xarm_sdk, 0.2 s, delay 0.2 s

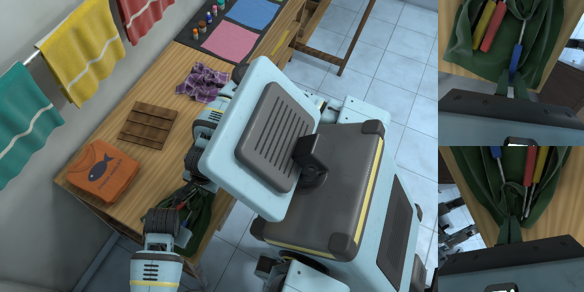R 429 60 826, 0 3 -100, 100 -6 0, 2. L 442 225 823, 0 -6 -100, -100 4 0, 12. Base. Camera 217 372 1811, 21 -43 -88, -91 -41 -2
right.set_servo_cartesian([429.1, 59.8, 826.2, 179.8, -1.9, 86.8])
right.set_gripper_position(16)
left.set_servo_cartesian([442.4, 225.0, 823.1, -179.9, -3.2, -92.4])
left.set_gripper_position(91)
base.move(0.0, 0.0, 0.0)

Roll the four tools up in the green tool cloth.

right.set_servo_cartesian([428.1, 37.3, 825.2, 179.8, -2.8, 86.9])
right.set_gripper_position(11)
left.set_servo_cartesian([442.7, 226.8, 823.1, -179.9, -2.9, -92.2])
left.set_gripper_position(16)
base.move(-0.1, 0.0, 0.0)
